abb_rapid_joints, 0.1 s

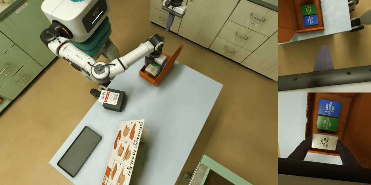R joints 86 10 -82 73 -96 96 -20, 515 -22 87, 0 0 -100, 99 -14 0, 79. L joints 111 48 -102 90 -67 87 -57, 490 228 183, -3 -20 -98, -99 13 0, 0. Torso joints 314. Base. Camera 681 -493 955, -18 31 -93, 88 47 -1
T_ROB_R: MoveAbsJ [85.5,10.0,-81.8,72.5,-96.4,95.9,-20.3], vmax, fine, tool0;
T_ROB_R: g_MoveTo 79.1;
T_ROB_L: MoveAbsJ [110.7,48.1,-102.2,89.6,-66.5,87.5,-57.1], vmax, fine, tool0;
T_ROB_L: g_MoveTo 0.0;
Set_torso [314.3];
Set_base [0.0,0.0,0.0];

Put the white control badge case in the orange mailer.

T_ROB_R: MoveAbsJ [82.3,9.9,-83.8,71.9,-98.8,92.3,-20.8], vmax, fine, tool0;
T_ROB_R: g_MoveTo 71.2;
T_ROB_L: MoveAbsJ [110.8,48.2,-102.2,89.8,-66.5,87.5,-57.0], vmax, fine, tool0;
